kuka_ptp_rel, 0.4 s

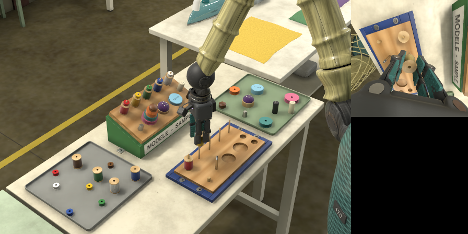R joints 168 30 -32 134 -44 -26 -4, 422 -511 126, -1 0 -100, 10 -99 0, 29. Torso joints 658. Base. Camera 794 785 1204, -18 -78 -60, -98 22 0

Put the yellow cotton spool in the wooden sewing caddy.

PTP_REL {A1 -0.79, A2 0.07, A3 -0.01, A4 0.00, A5 -0.23, A6 0.80, A7 0.19}
GRIP(0.7)
